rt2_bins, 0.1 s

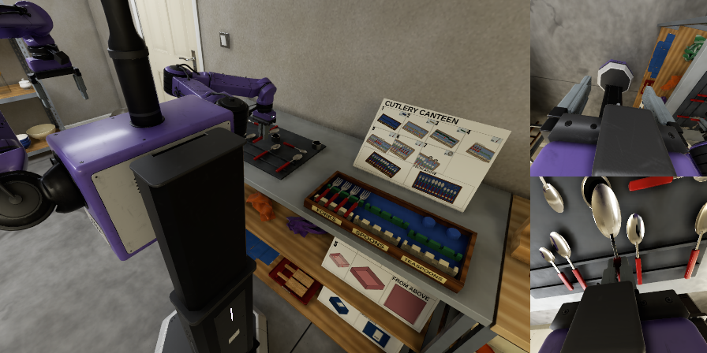R 220 -562 938, 0 1 -100, -100 -2 0, 11. L 523 39 1182, 0 0 -100, 0 -100 0, 94. Base. Camera -465 210 1486, 52 -60 -60, -74 -67 3

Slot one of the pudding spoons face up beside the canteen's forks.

0 109 127 128 128 128 128 255 128 128 128 128 128 128 0 128 128 128
